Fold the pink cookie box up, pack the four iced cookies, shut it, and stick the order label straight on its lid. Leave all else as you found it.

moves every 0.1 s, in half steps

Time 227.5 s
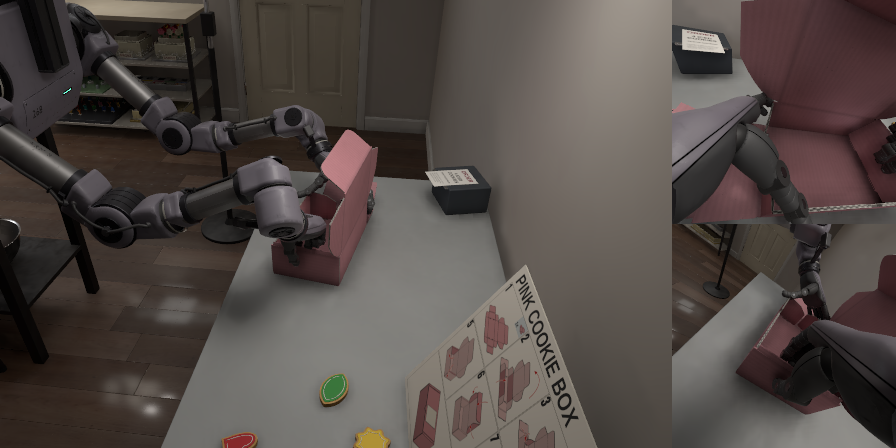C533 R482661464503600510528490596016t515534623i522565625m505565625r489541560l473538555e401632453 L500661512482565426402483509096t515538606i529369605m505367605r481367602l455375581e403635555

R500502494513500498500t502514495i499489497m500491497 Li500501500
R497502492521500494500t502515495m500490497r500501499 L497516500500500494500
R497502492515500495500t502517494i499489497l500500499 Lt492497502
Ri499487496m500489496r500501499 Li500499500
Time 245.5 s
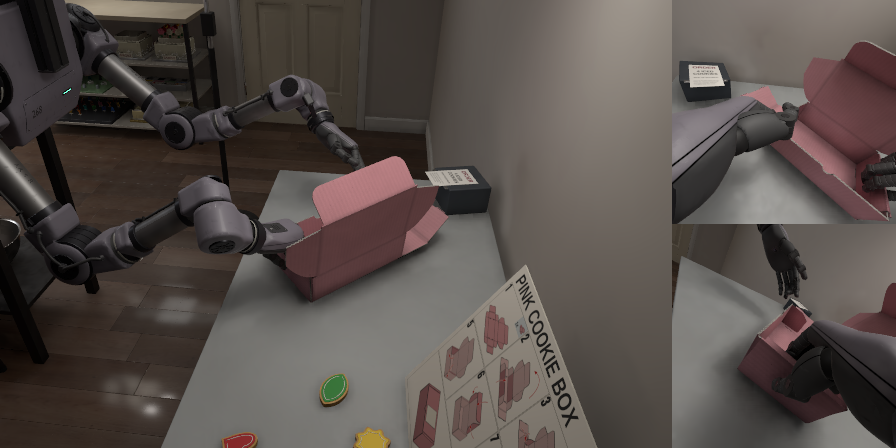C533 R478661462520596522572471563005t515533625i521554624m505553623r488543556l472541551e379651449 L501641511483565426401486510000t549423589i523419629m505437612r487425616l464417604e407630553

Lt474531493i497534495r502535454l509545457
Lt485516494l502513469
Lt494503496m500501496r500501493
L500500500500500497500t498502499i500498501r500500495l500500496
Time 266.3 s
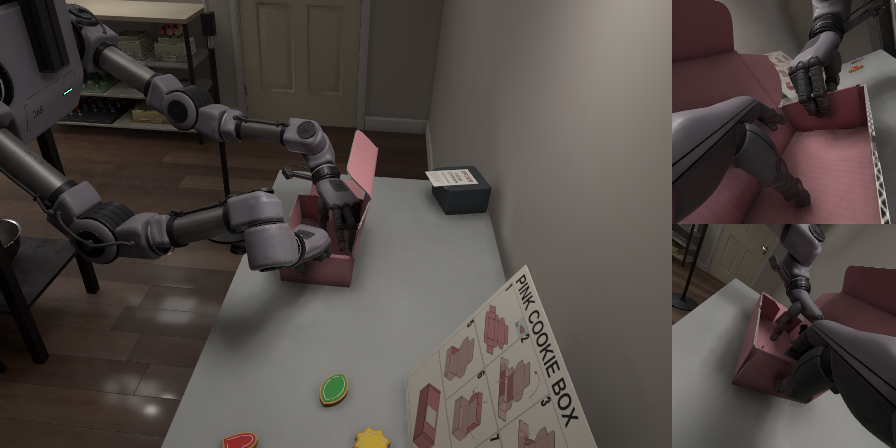C533 R487663460513595528537469587007t512534624i521554624m505558625r488545559l472541551e397634445 L500663482503590456452540578096t515510624i526396625m505396625r489460566l473462560e413614545

R482540506t504516495m500493497
R481544507
R481548507
R478550507
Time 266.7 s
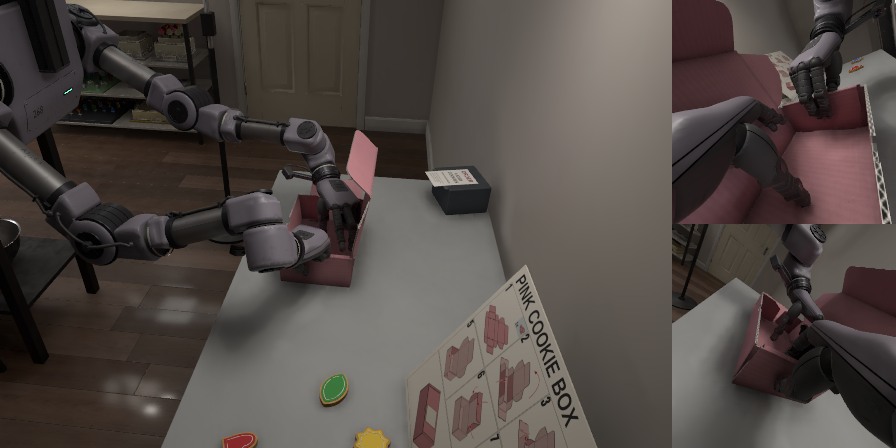C533 R487663460514595528537468588006t513535624i521554624m505558625r488545559l472541551e396635444 L501663482503589455452540578096t515510624i526396625m505396625r489460566l473462560e413614545

R478550507 Lm500499500
hold
hold
R479550509 Lm500498500
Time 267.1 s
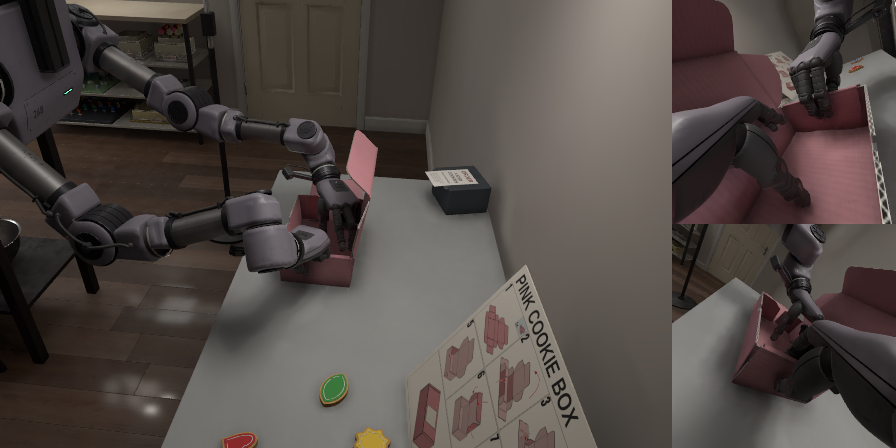C533 R487663460514595528537468587006t513535624i521554624m505558625r488545560l472541551e396635444 L501663482503589455452541578096t515510624i526396625m505397626r489460566l473462560e413614545

R481548507
R486534504
R493516499499500510500t503512497m500494498r500499499
R496512499t501504499i500499500m500498499 Lm500499499
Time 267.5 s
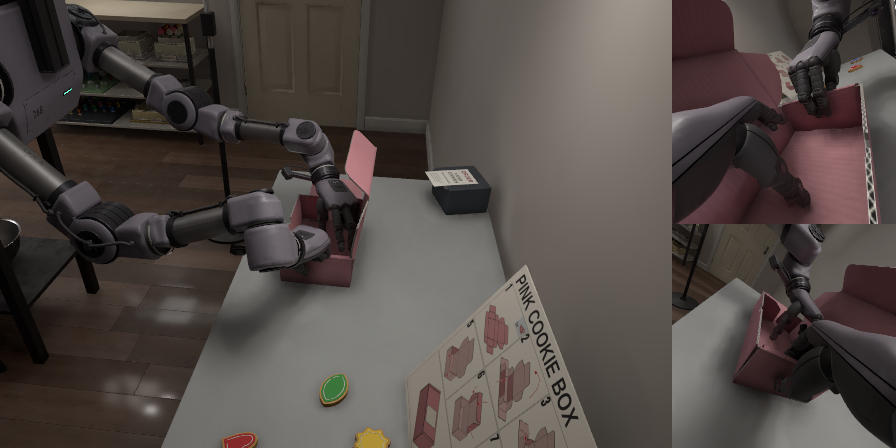C533 R487663460513595528537469588006t513535624i521555624m505559626r488545559l472541551e397634444 L500664482503589455452540578096t515510624i526396625m505395626r489460566l473462560e413614545

Rt500499500i500500499m500500499r500501500
Ri500501500 Lm500501500
Rt500499500m500501500
R496514499500500506500t500499500i500501500
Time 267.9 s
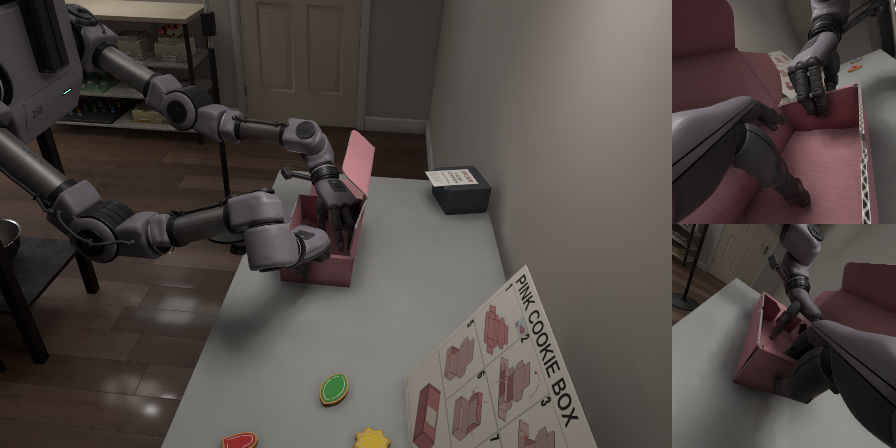C533 R487663460512595528537469588010t512533624i521556624m505561626r488546559l472541551e398633444 L500664482503590456452540578096t515510624i526396625m505396625r489460566l473462560e413614545

Rt500497500i500502500m500502500r500499500
Rt501494500i501508500m500506499r500499501l500499502
Rt502493500i501510501m500508499r500496504l501498505
Ri501509501m500506500r501495506l501497505
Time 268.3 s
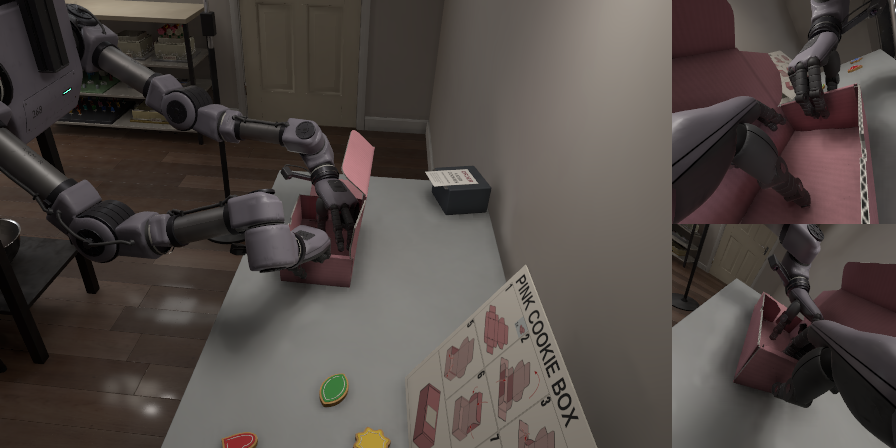C533 R486663459512595528537469588024t514527624i522565625m505567625r488543562l473539554e398633444 L500664482502590456452540578096t515510624i526396625m505396625r489460566l473462560e413614545

Rt502497500r501495506l501498506
Rr500497505
Rr500498504l500500503
R499510502
R500506503r500500503
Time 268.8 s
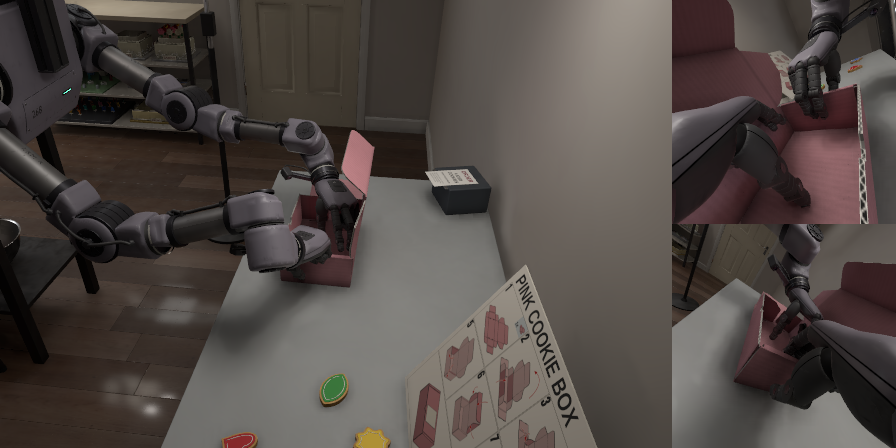C533 R486663459512595528537470588028t515526624i522568625m505569625r489538567l473538559e398633444 L500664482502590456452540578096t515510624i526396625m505396625r489460566l473462560e413614545

R502502504
R500500506r500500502 L499500502
R500500503
hold
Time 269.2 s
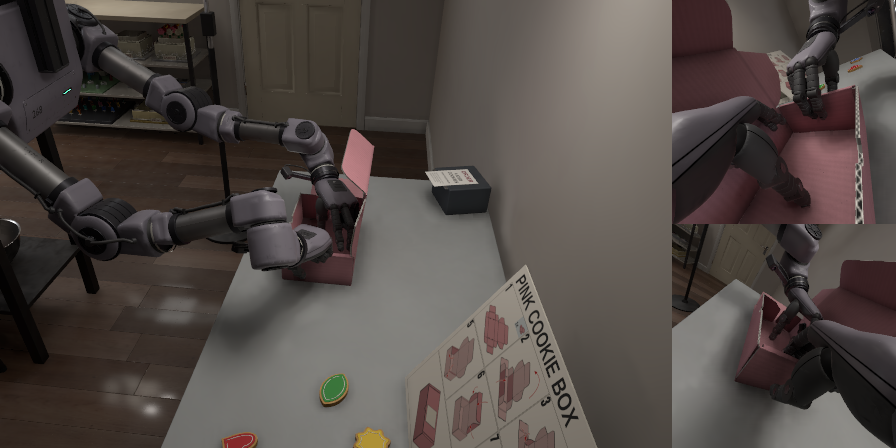C533 R487662460510595528538470588028t515525624i522568625m505569625r489538570l473538559e399632445 L500664482503590456452540578096t515510624i526396625m505396625r489460566l473462560e413614545

R500500500
Rr500500499
Rr500502497
hold
Rr500501498
R502498501r500500499
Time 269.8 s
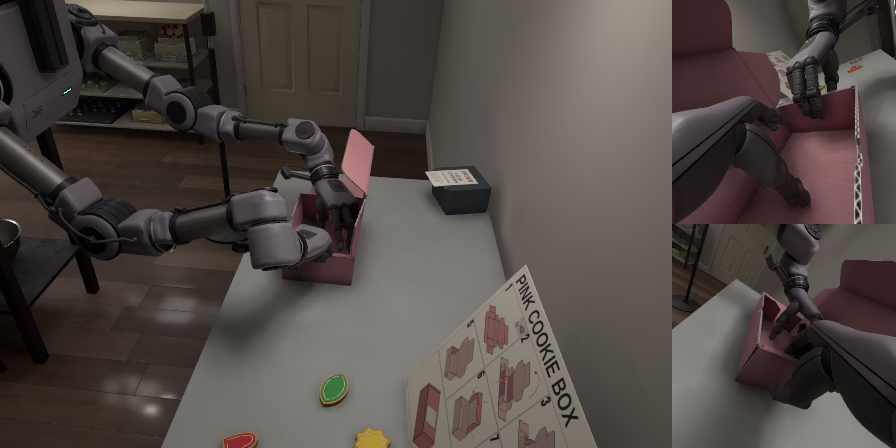C533 R487662460510595528538470588028t515525624i522568625m505569625r489540567l473538559e399632445 L500664482502590456452540578096t515510624i526396625m505396625r489460566l473462560e413614545

hold
R502500501
hold
hold
R498482499 L497488500
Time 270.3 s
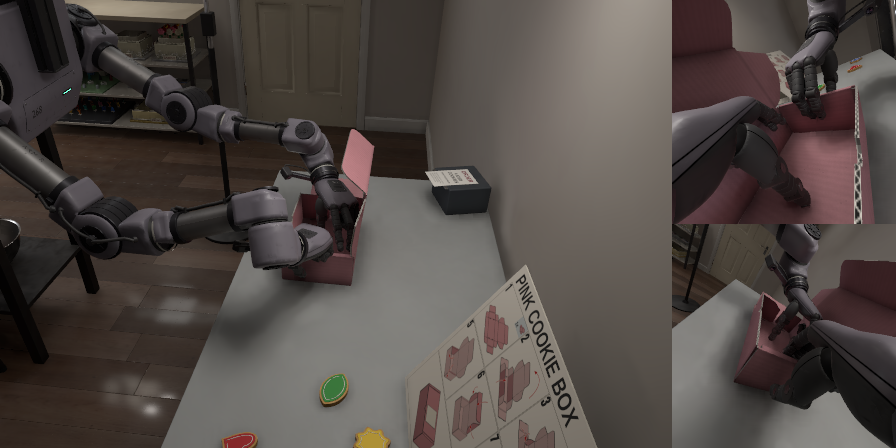C533 R487662460510595528538470588028t515525624i522568625m505569625r489540566l473538559e399632445 L500664482502590456452540578096t515510624i526396625m505396625r489460566l473462560e413614545

R498462499 L493472502
R500448497 L491462511
R500446500 L494454526
R502464501 L498442548
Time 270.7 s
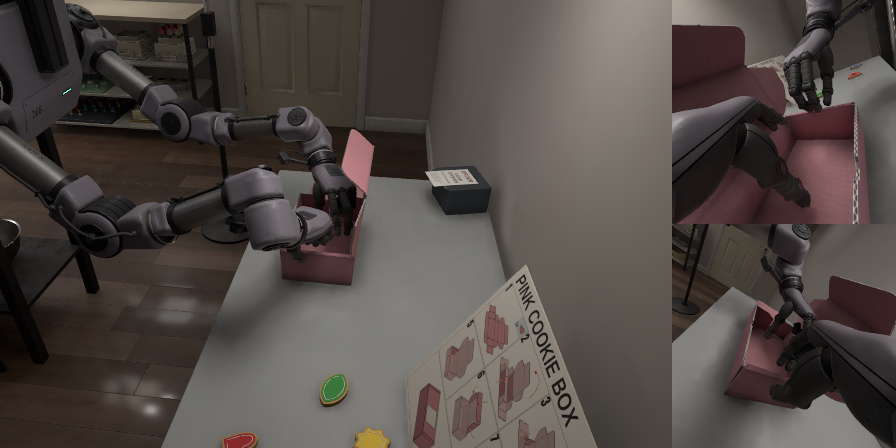C533 R487652460510595528538470588028t515525624i522568625m505569625r489540566l473538559e400630444 L498656485503590456452540578096t515510624i526396625m505396625r489460566l473462560e409621544

L499440562
R499500502 L499464541
L498488514
R500500497 L500498500
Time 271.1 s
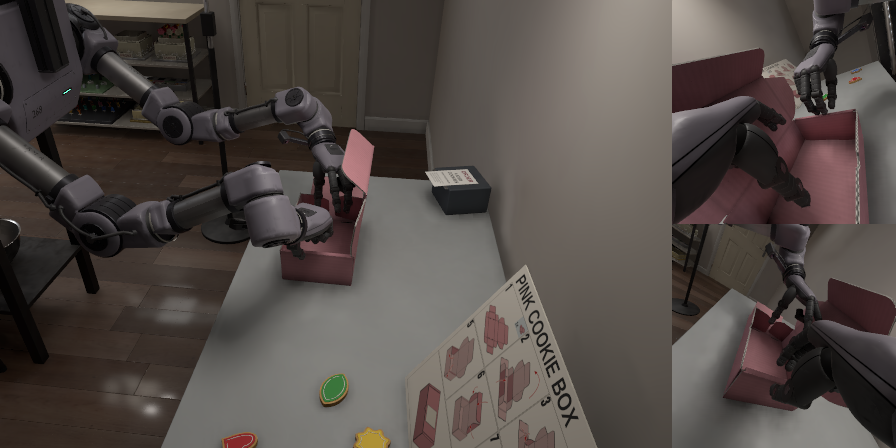C533 R487651460510595528538470588028t515525624i522568625m505569625r489540566l473538559e400630444 L498647494503590456452540578096t515510624i526396625m505396625r489460566l473462560e408624547

hold
B500501499
B500508493
B500520482
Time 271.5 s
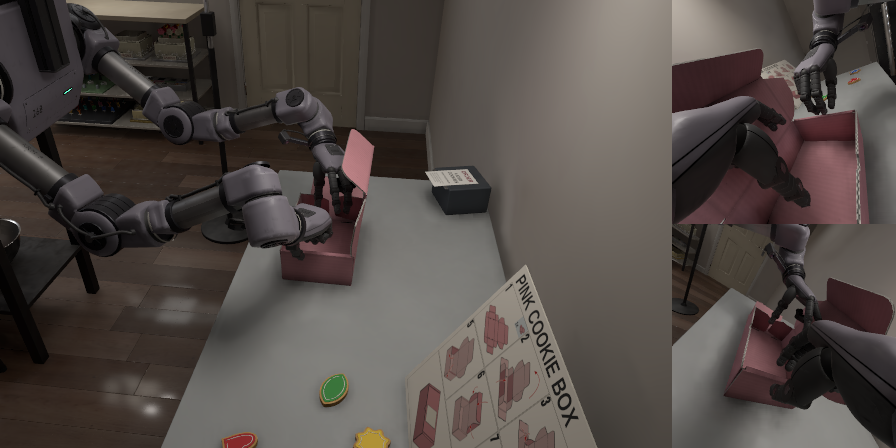C533 R486650459510596528539470587028t515525624i522568625m505569625r489540566l473538559e400630444 L498647493502589455453540579096t515510624i526396625m505396625r489460566l473462560e409624548

B500534470
B501547459
B502555452
B502559447
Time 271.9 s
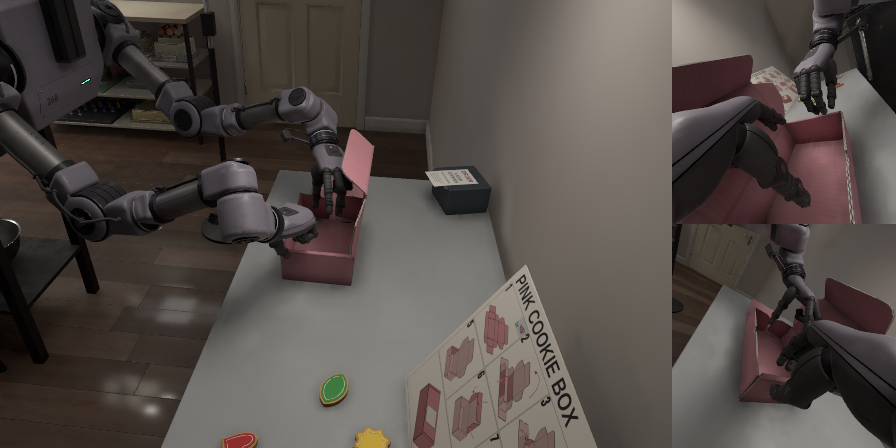C533 R479651461514595527550470581028t515525624i522568625m505569625r489540566l473538559e392630455 L495648493496590456464540584096t515510624i526396625m505396625r489460566l473462560e413624557

B502559447
B502558448
B502549456
B501539465
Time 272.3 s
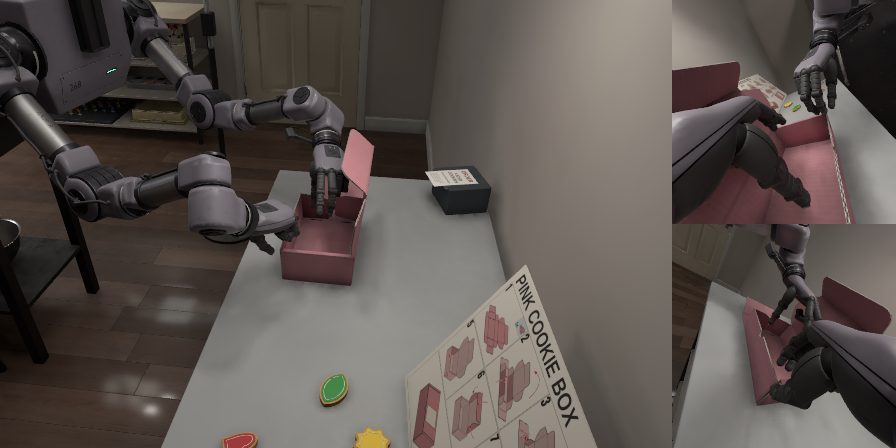C533 R472651463518595524561470573028t515525624i522568625m505569625r489540566l473538559e385630471 L492648492490590457476540589096t515510624i526396625m505396625r489460566l473462560e421624568

B500527475
B500513488
hold
hold
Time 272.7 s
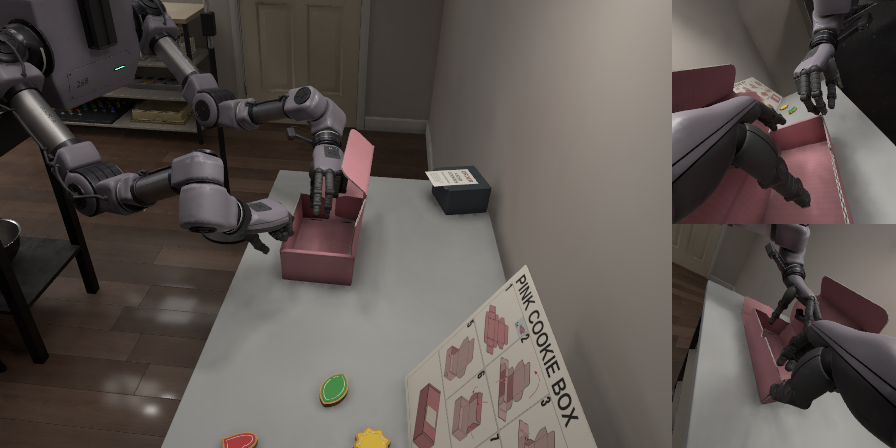C533 R470651463518595524564470571028t515525624i522568625m505569625r489540566l473538559e383630476 L491647492488590457479540589096t515510624i526396625m505396625r489460566l473462560e423624571

hold
hold
hold
hold
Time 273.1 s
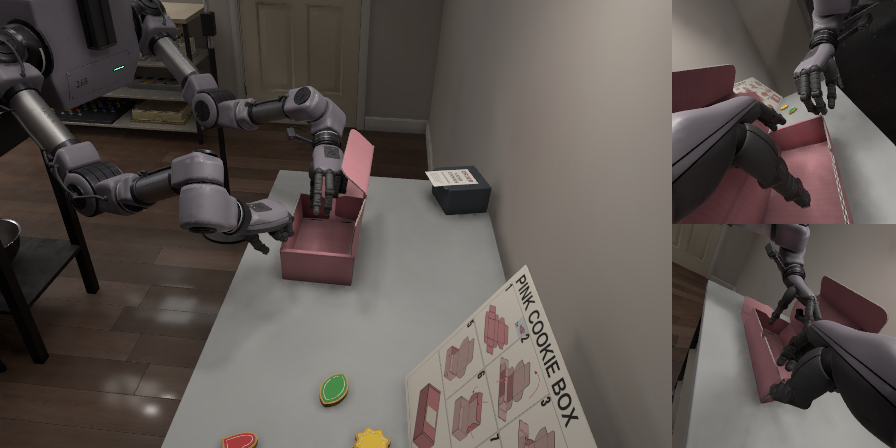C533 R470651463518595524564470571028t515525624i522568625m505569625r489540566l473538559e383630475 L491647491488590457479540589096t515510624i526396625m505396625r489460566l473462560e423624571

R514494512495510506500t500499500i500501500 L507498541497504497500t500497501i500501500m500501500
R526488525491522511500t500496500i500505500m500504500 L515498584494508495500t500494501i500504501m500504500
R535488536492526512500t500492500i501508500m500507500 L520502606494510495500t500491500i499507500m500508500
R532490533492526512500t500490500i501510500m500510500 L517500604492512493500t500490500i499510500m500510500
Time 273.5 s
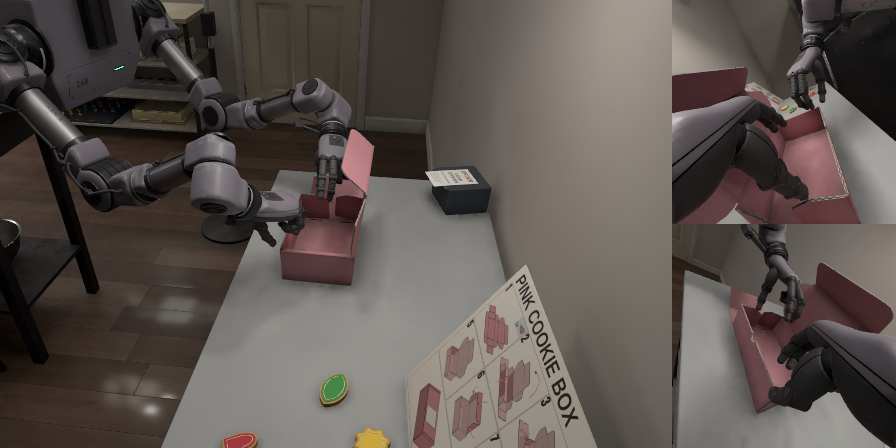C533 R475649468514598516576479562039t515520624i523574625m505574625r489540566l473538559e386630482 L494647509489588454486544589085t515502625i525403626m505402625r489460566l473462560e425631580

R532490527492526512500t500489500i501511500m500511500 L515500597492512493500t500490500i499510500m500510500
R532494527494524510500t500489500i501511500m500511500 L515502597494512495500t500490500i499510500m500510500
R532498530495524509500t500489500i501510500m500510500 L516504598495512493500t500489500i499510500m500511500
R532500530492524509500 L515506597495512493500t500489500i499511500m500511500
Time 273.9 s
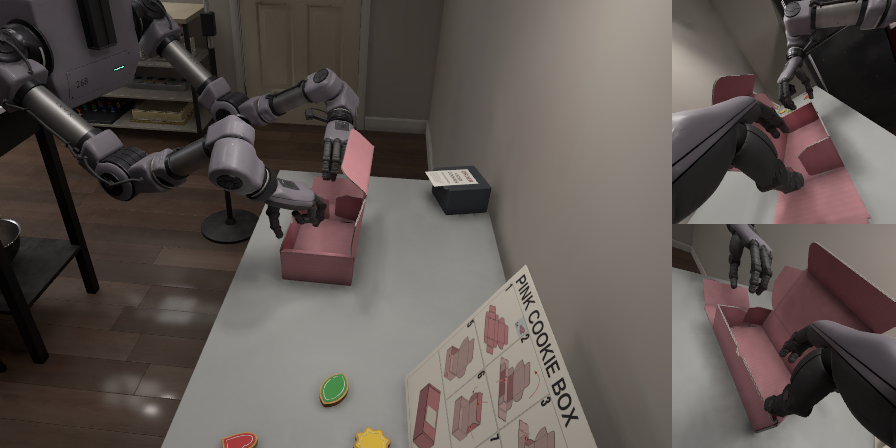C533 R482648474509599510588488547066t515507624i524587625m505587625r489540566l473538559e392630492 L497647530490587451497549587059t515490625i524416626m505415625r489460566l473462560e429636596

R533500529492524509500 L512512594495512493500t500490500i499511500m500511500
R533502529492526509500 L510518593494510492500t500498500i500501500m500502500
R530504526493524508500 L506524582491508492500t501486498i500506499m500507499r500500498l500500498
R527506523492522506500 L501532572492508493500t500501500i500503500m500502500r500500501l500501500
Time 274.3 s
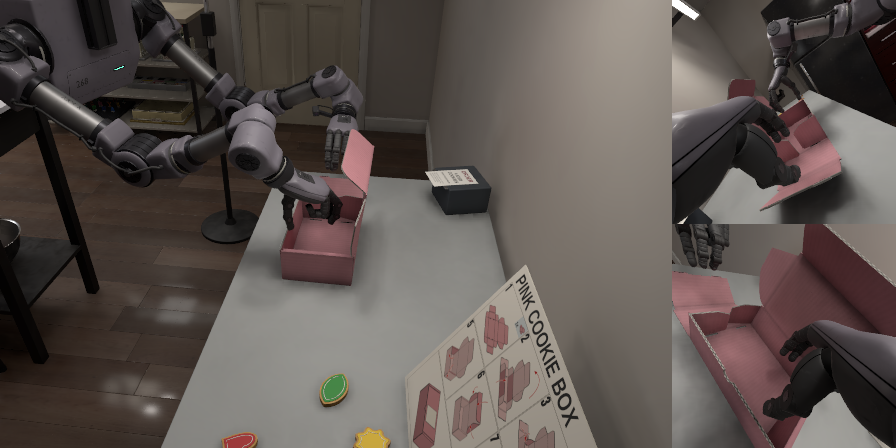C533 R489648480503600504595496530070t515504624i524589625m505589625r489540566l473538559e397627502 L499652549492585447506553585040t515479624i523424625m505424625r489460565l473462559e431639613

R523504517493518505500 L500532555495506493500t500499500m500504500r500500501l500500501
R518502513495512503500 L502526538495504493500t500491498i500506499m500506499r500500499l500500499
R509500508 L503514518t499500500i500501500m500501500r500499500l500499500
L500506506t500502500i500499500r500500501
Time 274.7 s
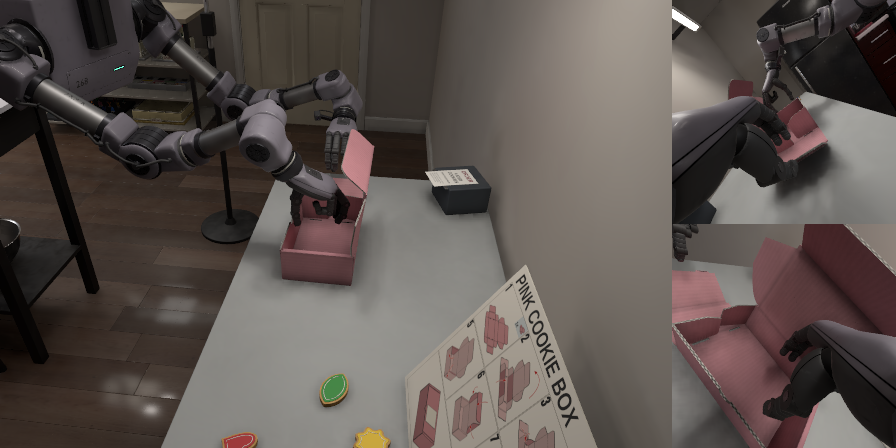C533 R492648482501600500597499523070t515504624i524589625m505589625r489540566l473538559e399625507 L499656556494584445510555583034t515476624i523428625m505427625r489460565l473462559e430640621

Lt500506501r500500501l500500501
hold
R500502500500502500500
hold
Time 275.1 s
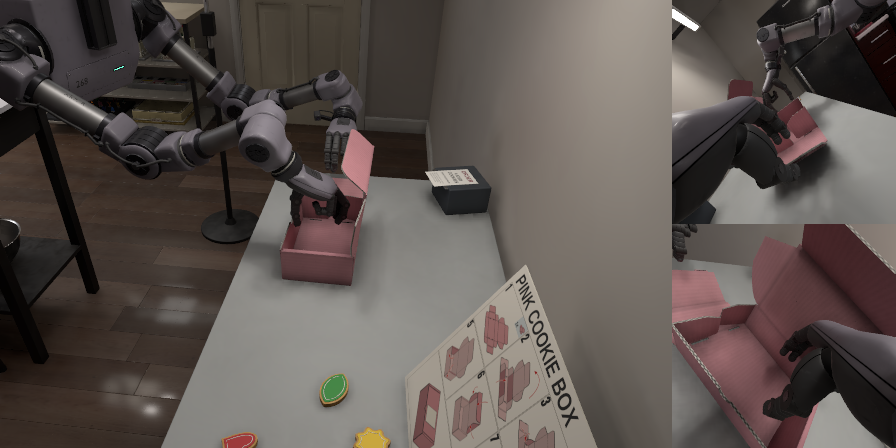C533 R492649482501600500597499522070t515504624i524589625m505589625r489540566l473538559e399625507 L499656556494584445510555583040t515480624i523426625m505426625r489460566l473462560e430640621

R500500500500500500500 L501498498
L504496495
L502496494
L501498496
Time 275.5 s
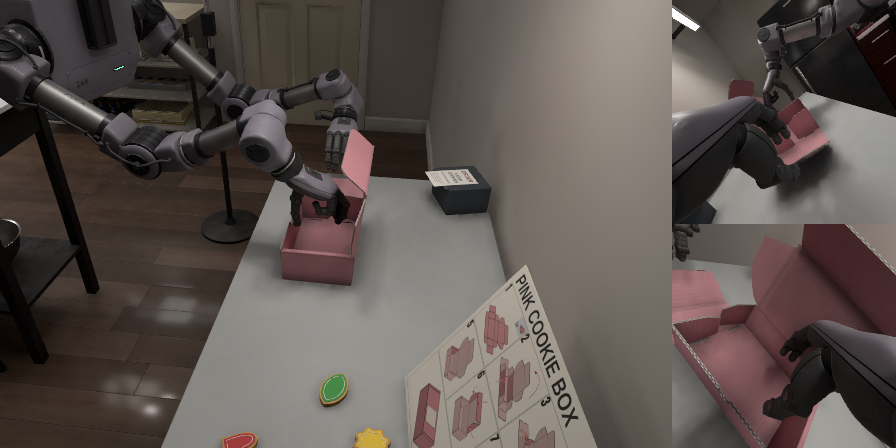C533 R492649482501600500597499523070t515504624i524589625m505589625r489540566l473538559e399625507 L499656555494584445510555583040t515480624i523426625m505426625r489460566l473462560e431640620

hold
hold
R500504500
R501526498
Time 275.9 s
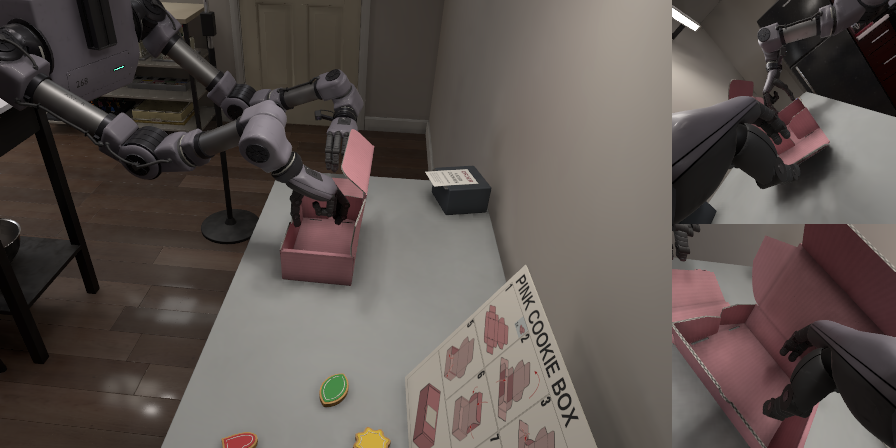C533 R492649482501600500597499523070t515504624i524589625m505589625r489540566l473538559e399625507 L499656555494584445510555583040t515480624i523426625m505426625r489460566l473462560e431640620

R500550497
R498562499
R500562500
R500564500
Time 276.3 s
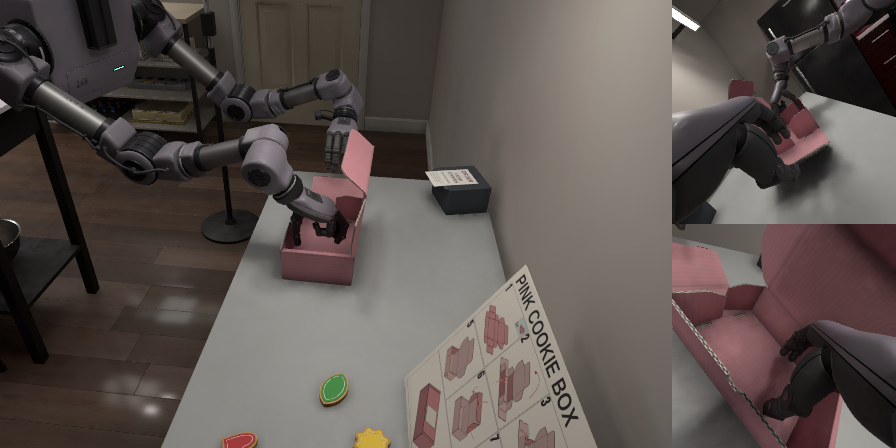C533 R492663482501600500597499523070t515504624i524589625m505589625r489540566l473538559e397628507 L499656555494584445510555583040t515480624i523426625m505426625r489460566l473462560e431640620

R498558499
R494552500
R490542502
R492528503
